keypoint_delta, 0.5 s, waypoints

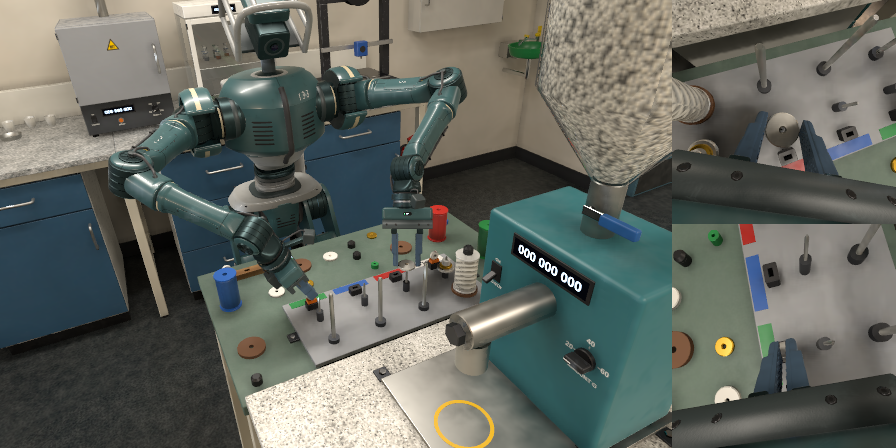R -92 654 845, 46 86 21, 42 0 -91, 7. L 128 614 892, -5 87 -49, -100 0 9, 39. Base. Camera 709, -3 50 87, 100 5 0

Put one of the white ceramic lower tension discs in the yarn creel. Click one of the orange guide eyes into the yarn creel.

R501498500500500494495500506 L501511501511499499491499500 B500500500
